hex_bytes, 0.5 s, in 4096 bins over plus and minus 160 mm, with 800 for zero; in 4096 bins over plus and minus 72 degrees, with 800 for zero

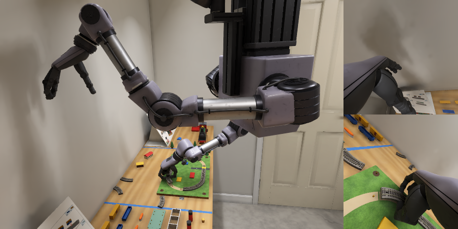R -58 725 1071, -2 100 4, -100 -2 4, 10, tips 15 28 107, 22 62 110, 5 45 64, -12 42 57, -28 39 52. L -311 121 653, 0 100 0, 97 0 24, 96, tips 15 12 123, 26 -105 124, 5 -106 125, -16 -106 122, -40 -102 103. Base. Camera 1606, -2 30 95, 100 5 0

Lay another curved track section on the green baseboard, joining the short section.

7EE804897800800800FFF800800800800800800800800800800800800800800800800800800800800800000800800800800800800800800800800800800800800800800800800
